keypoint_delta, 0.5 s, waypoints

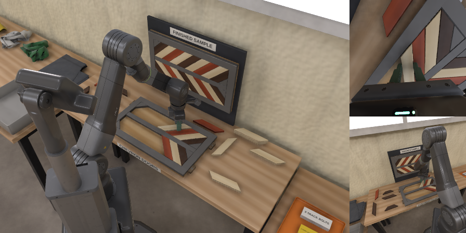R 7 1088 1039, 0 100 0, 14 0 -99, 30. Base. Camera 1124, -1 70 71, 100 1 0

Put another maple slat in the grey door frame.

R501501500497500514501500484 B500500500
